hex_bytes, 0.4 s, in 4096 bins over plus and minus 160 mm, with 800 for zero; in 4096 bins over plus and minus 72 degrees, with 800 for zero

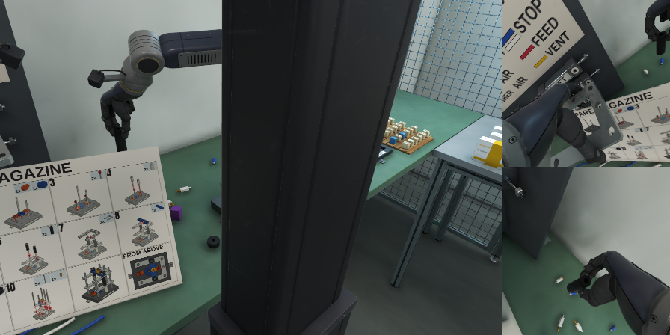R -306 375 763, -1 100 0, -80 0 60, 14, tips 14 32 124, 24 63 125, 7 60 124, -10 43 56, -22 41 51. L -439 293 479, 0 100 0, 66 0 -75, 96, tips 15 23 117, 22 -117 118, 5 -116 120, -12 -116 116, -29 -109 99. Base. Camera 608, 3 52 86, 100 -5 0

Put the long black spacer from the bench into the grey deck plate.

90C4E851A800800800FE5800800800800800800800800800800800800800800800800800800800800800000800800800800800800800800800800800800800800800800800800
